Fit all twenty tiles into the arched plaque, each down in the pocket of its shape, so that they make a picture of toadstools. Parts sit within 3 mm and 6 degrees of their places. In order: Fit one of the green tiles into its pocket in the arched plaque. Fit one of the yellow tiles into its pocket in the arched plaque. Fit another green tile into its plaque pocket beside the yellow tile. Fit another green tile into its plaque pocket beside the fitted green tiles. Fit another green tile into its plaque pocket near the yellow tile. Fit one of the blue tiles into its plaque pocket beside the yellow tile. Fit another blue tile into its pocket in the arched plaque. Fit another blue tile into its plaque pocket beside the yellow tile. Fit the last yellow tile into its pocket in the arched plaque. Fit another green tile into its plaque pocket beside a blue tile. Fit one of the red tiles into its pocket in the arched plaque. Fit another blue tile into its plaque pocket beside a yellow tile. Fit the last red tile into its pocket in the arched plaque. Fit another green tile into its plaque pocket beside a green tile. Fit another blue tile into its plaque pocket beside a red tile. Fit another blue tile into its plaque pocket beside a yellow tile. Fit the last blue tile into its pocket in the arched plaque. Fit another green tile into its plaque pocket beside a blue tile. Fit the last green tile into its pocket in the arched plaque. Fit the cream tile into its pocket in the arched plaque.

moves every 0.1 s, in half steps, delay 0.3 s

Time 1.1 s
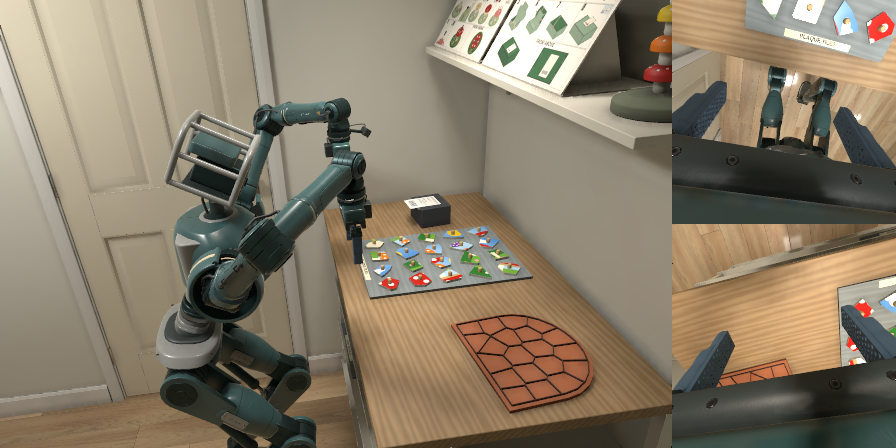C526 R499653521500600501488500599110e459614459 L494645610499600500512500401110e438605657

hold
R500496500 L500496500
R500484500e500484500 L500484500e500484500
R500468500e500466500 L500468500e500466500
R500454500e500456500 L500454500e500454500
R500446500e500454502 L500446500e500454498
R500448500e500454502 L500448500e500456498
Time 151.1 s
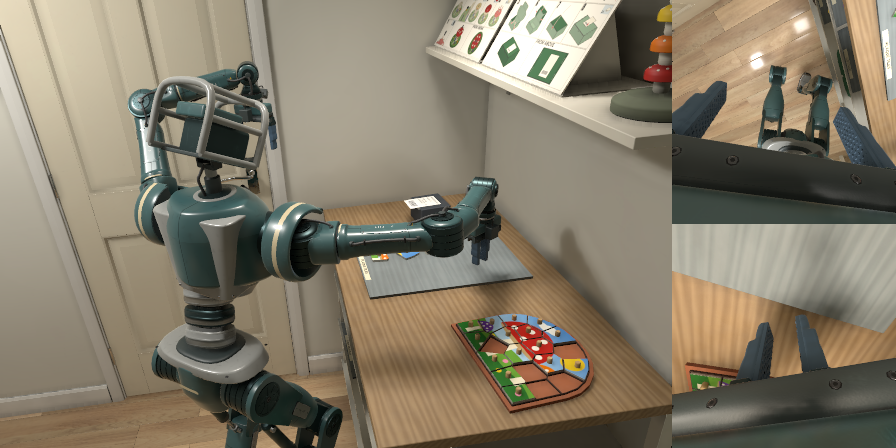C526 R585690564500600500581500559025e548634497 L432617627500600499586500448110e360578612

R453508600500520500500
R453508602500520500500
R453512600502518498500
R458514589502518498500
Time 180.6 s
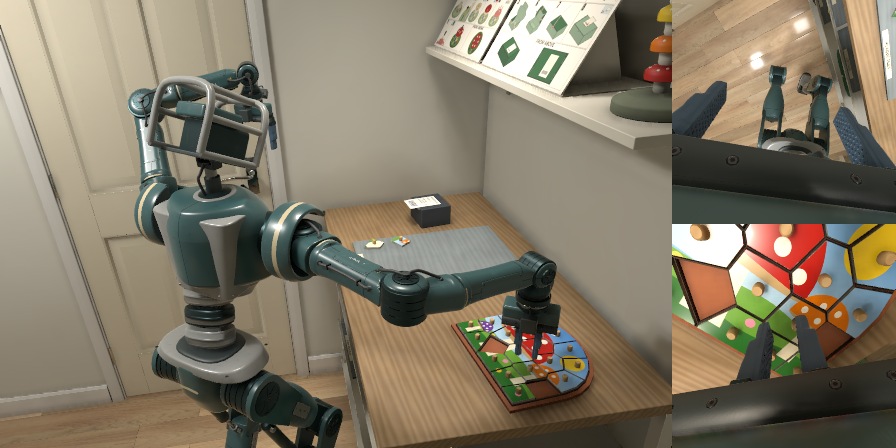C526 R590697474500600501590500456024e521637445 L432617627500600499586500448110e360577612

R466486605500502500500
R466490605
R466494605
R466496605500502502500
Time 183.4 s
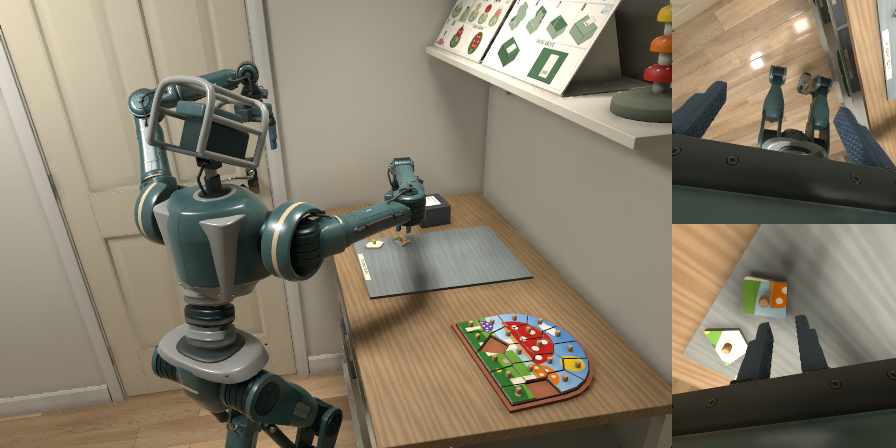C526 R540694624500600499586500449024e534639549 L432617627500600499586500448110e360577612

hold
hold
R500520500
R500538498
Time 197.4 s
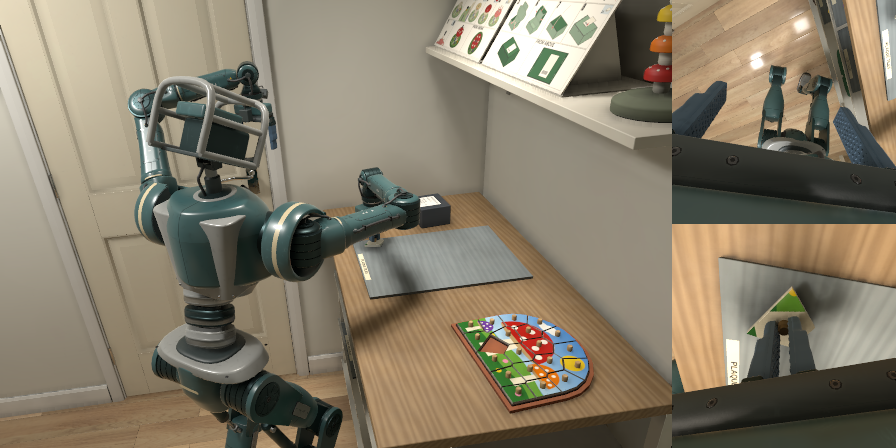C526 R517702625500600500587500549011e533643551 L432617627500600499586500448110e360577611

R545474400498504500500
R545482398
R546486396498502502500
R546490396498502502500
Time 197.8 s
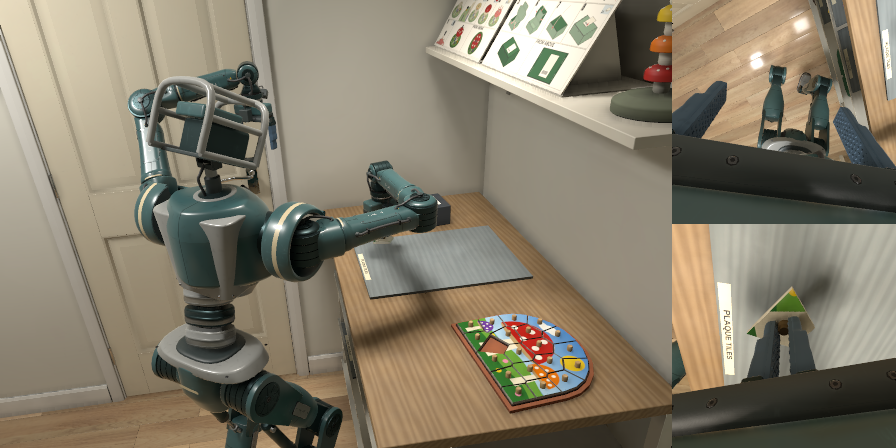C526 R525691609501600501588499547011e541639538 L432617627500600499586500448110e360577612

R546494396498504500500
R547498398
R547500398500504500500
R546502396
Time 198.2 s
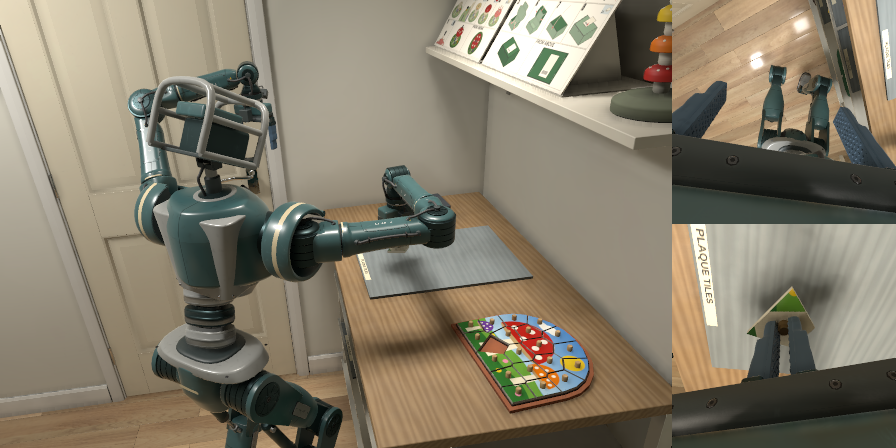C526 R534689587500600501589500545011e548638516 L432617627500600499586500448110e360577612

R546502396498504500500
R547502398
R549504398498502500500
R549506398500504500500
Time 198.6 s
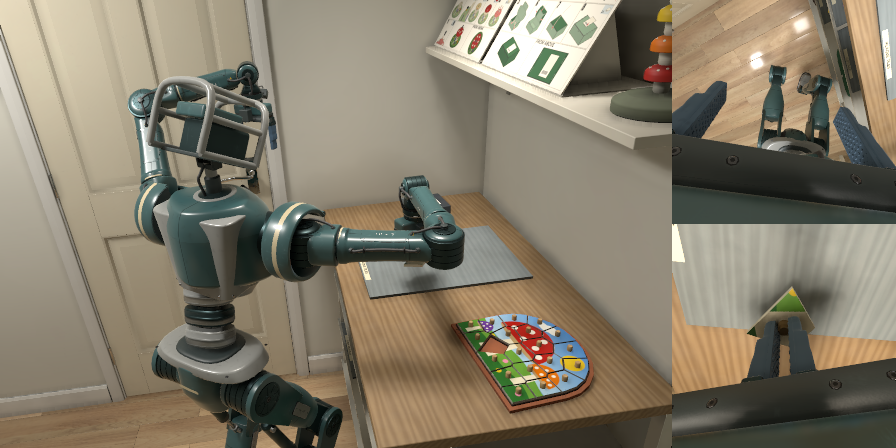C526 R544689565500600501591499543011e547638493 L432617627500600499586500448110e360577612

R547506398
R547506398500504500500
R546506396e455498429
R546506396498502500500e454502435
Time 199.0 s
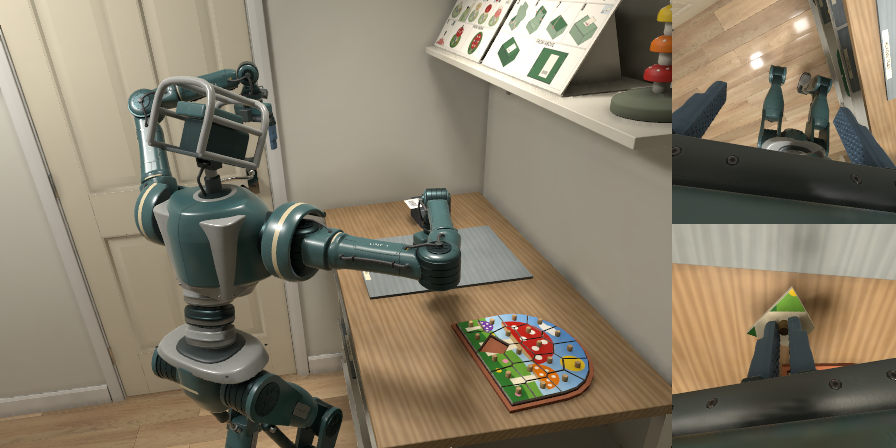C526 R554690544500600501592500540011e541638472 L432617627500600499586500448110e360577612

R547508398498504500500e457502445
R547508398e458502449
R547512398500504500500
R547514400
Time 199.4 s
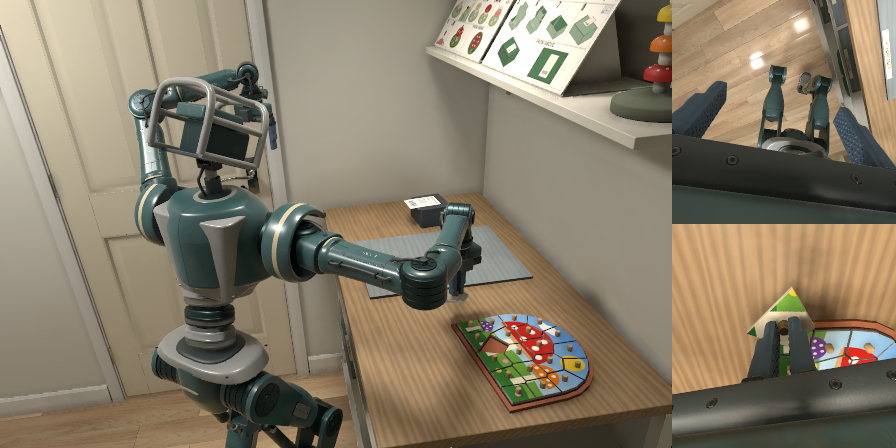C526 R564691522500600500592500539011e531637456 L432617627500600499586500448110e360578611

R542516409
R535516423498502498500
R524514445
R514510466500502500500
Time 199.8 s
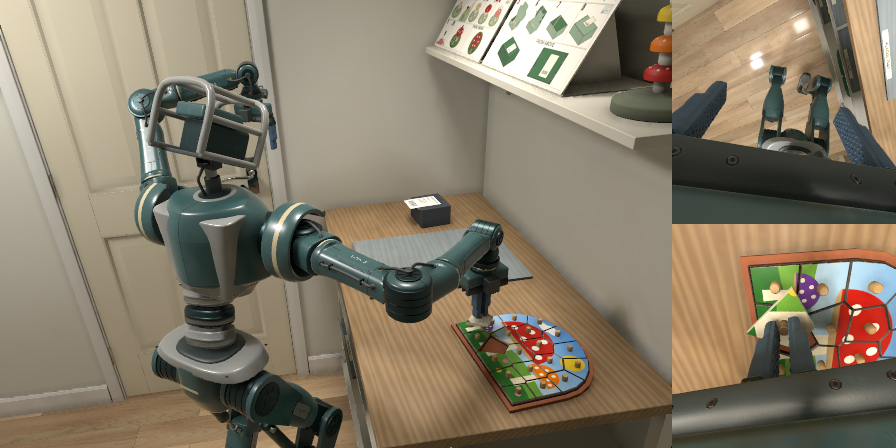C526 R574694501500600501593500536011e523637447 L432617627500600499586500448110e360577611

R506506485500502500500
hold
hold
hold
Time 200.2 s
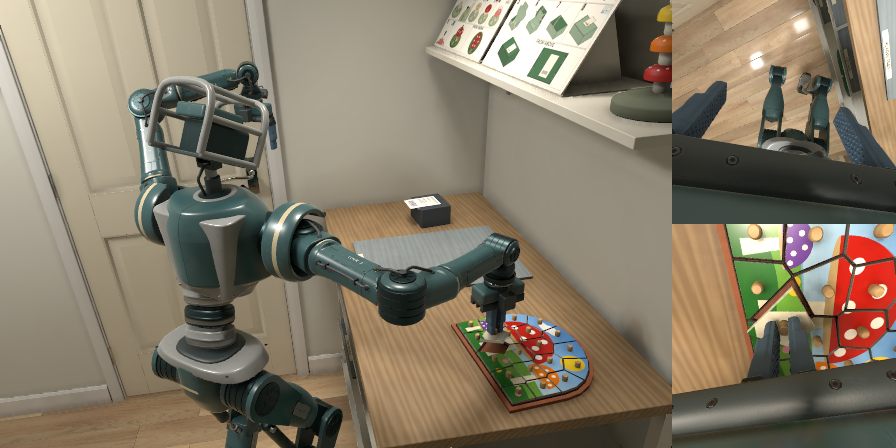C526 R578696491500600500594500535011e519636444 L432617627500600499586500448110e360577612

R500518502e504508502
R500534502
R500536502
R500526500
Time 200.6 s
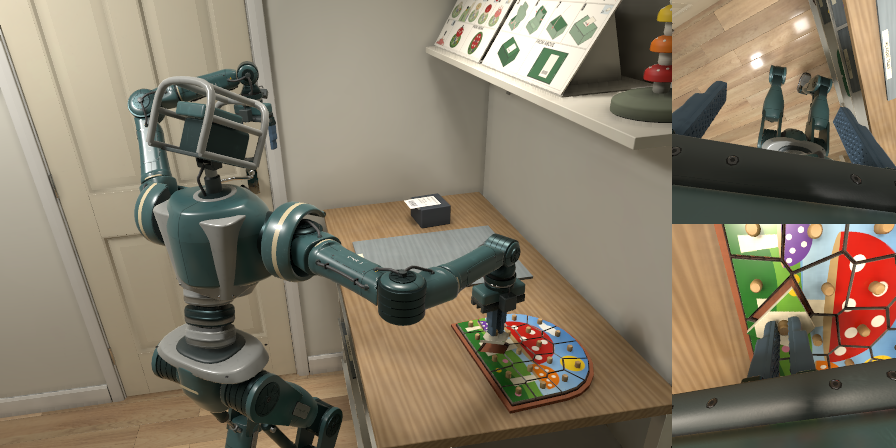C526 R578697491500600500594500535011e519636444 L432617627500600499586500448110e360577612

R500520500
R500516500
hold
hold
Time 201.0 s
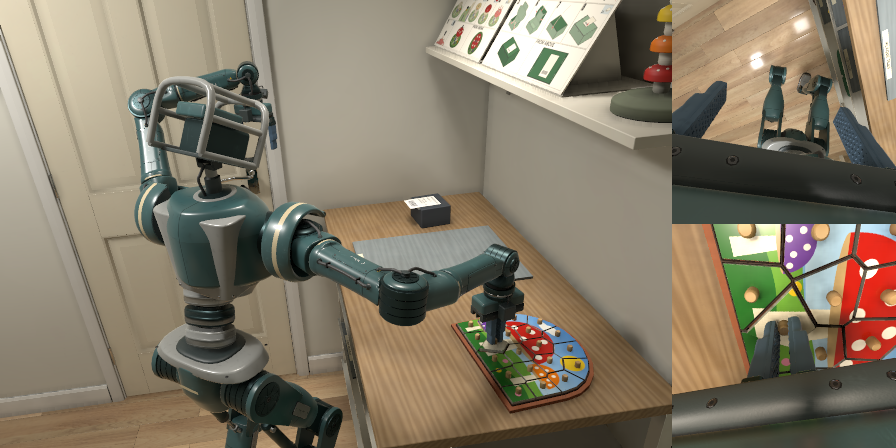C526 R579703491500600500594500535011e520637445 L432617627500600499586500448110e360577611

hold
R500502500500500500514
hold
hold
hold
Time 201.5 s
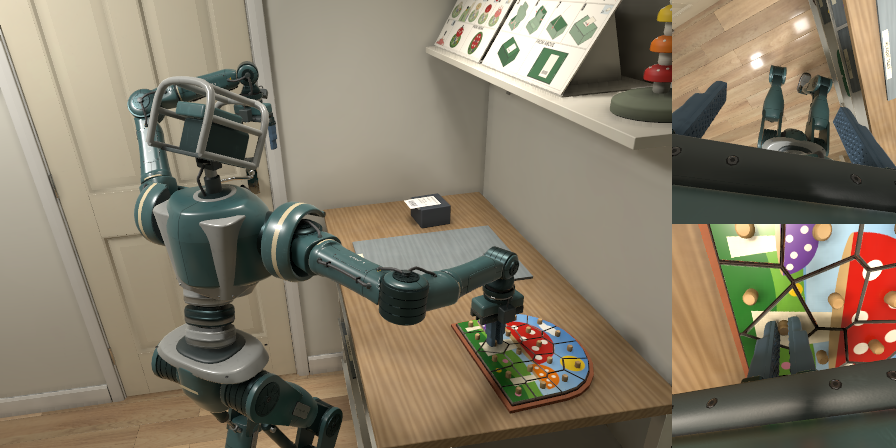C526 R579705491500600500594500535011e520637445 L432617627500600499586500448110e360577611

hold
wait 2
R500488500
R500474500500500500540
R498452502500500500540
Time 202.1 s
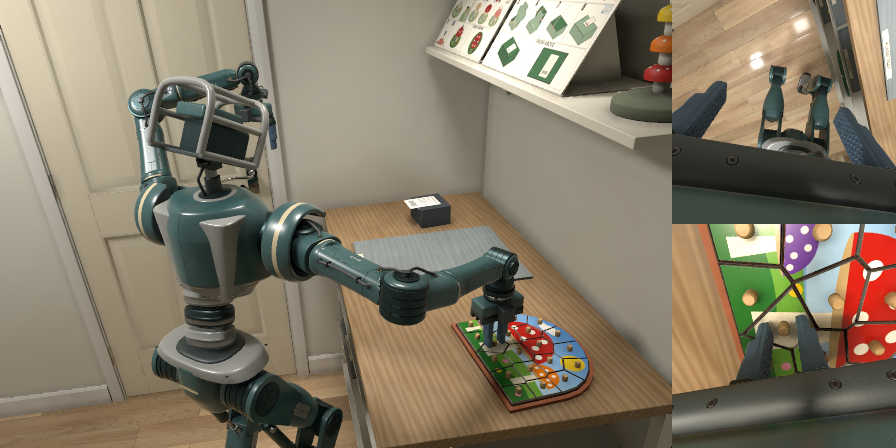C526 R579705491500600500594500535025e520637445 L432617627500600499586500448110e360577611

R496434504500500500540e496502496
R493420509500500500540e498504500
R489414513500500500540e502504504
R482412520500500500540
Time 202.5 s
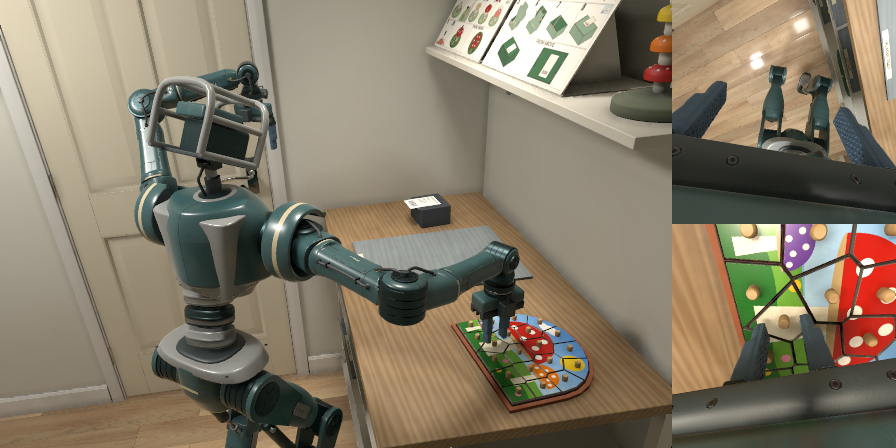C526 R578700491500600500594500535037e520637445 L432617627500600499586500448110e360577611

R479416527500500500540
R475428529500500502537e511486509 Le500502500
R477440527e507476507
R480458520e505476505
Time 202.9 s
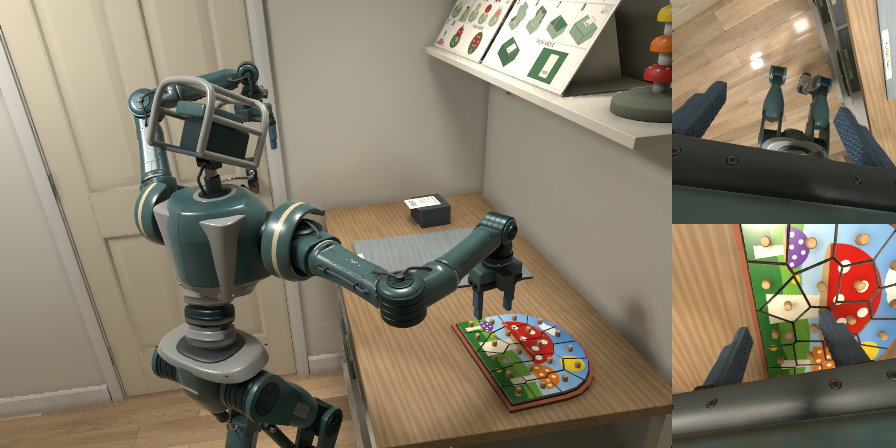C526 R576682494501600500594499535073e520637445 L432617627500600499586500448110e360577612

R487474514500500500500e505486505
R495490507e500494500
hold
hold
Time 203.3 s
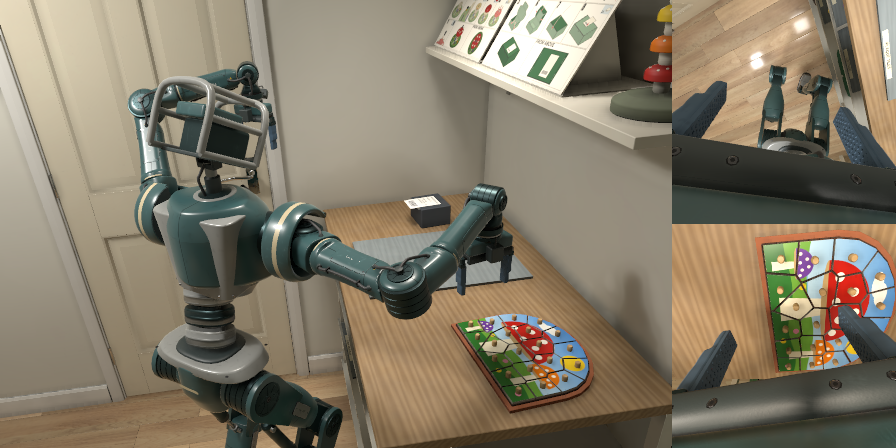C526 R571669499500600500594500535109e521633446 L432617627500600499586500448110e360577612

hold
hold
hold
hold
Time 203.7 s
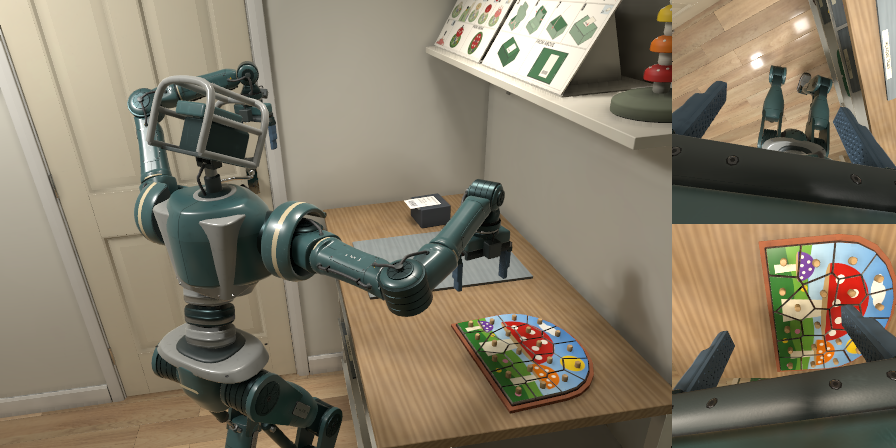C526 R570668500500600500594500535110e521632446 L432617627500600499586500448110e360577612

hold
hold
hold
hold
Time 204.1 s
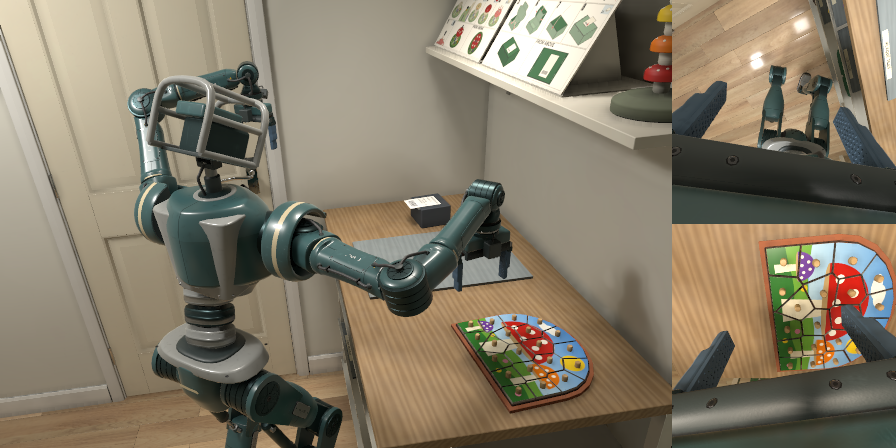C526 R571668500500600500594500535110e521632446 L432617627500600499586500448110e360577612

hold
hold
hold
hold
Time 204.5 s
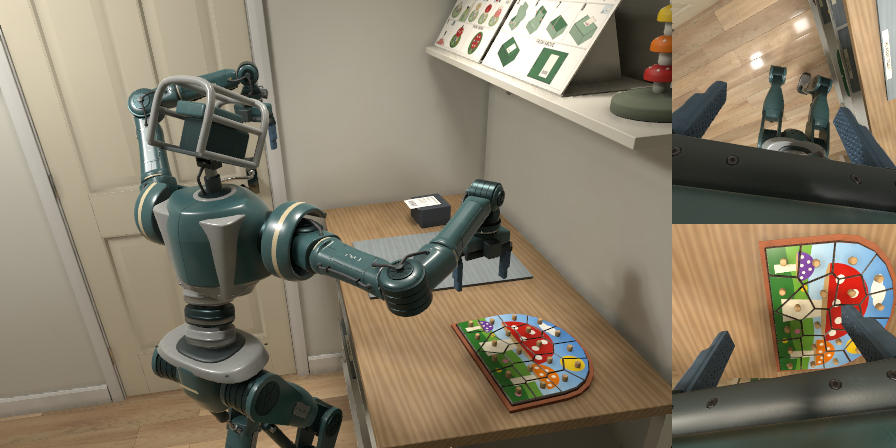C526 R571668500500600500594500535110e521632446 L432617627500600499586500448110e360577612

done
